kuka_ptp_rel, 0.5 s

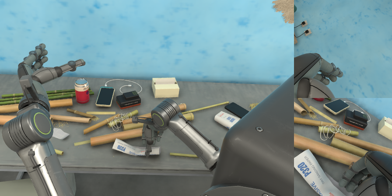R joints 13 1 98 -14 -85 45, 605 -262 851, -4 19 -98, 75 -64 -16, 51, tips 17 21 148, 25 90 149, 5 90 149, -15 91 145, -33 93 130. L joints 26 -5 109 42 -46 63, 703 3 1291, 24 -96 15, -97 -24 0, 114, tips 18 13 147, 25 -124 148, 5 -124 149, -15 -125 145, -33 -123 122. Torso joints 893. Camera 75 338 1641, 55 -61 -57, -71 -70 5

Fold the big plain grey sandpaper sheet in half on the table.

R: PTP_REL {A1 0.47, A2 -0.55, A3 -5.22, A4 -1.80, A5 3.00, A6 5.25}
R: GRIP(51.3)
L: PTP_REL {A1 -0.02, A2 -0.02, A3 0.06, A4 -0.02, A5 -0.03, A6 0.01}
